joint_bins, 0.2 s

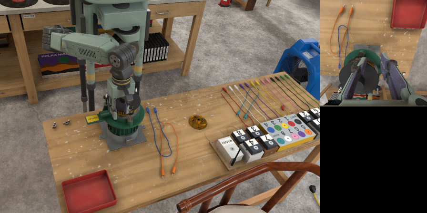R joints 78 110 -69 104 -64 104 31, 632 -158 224, 0 1 -100, 3 -100 -1, 38. Torso joints 613. Base. Camera 1357 -430 998, -62 38 -69, 41 90 13

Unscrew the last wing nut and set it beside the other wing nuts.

118 131 125 125 128 126 131 80 128 128 128 128
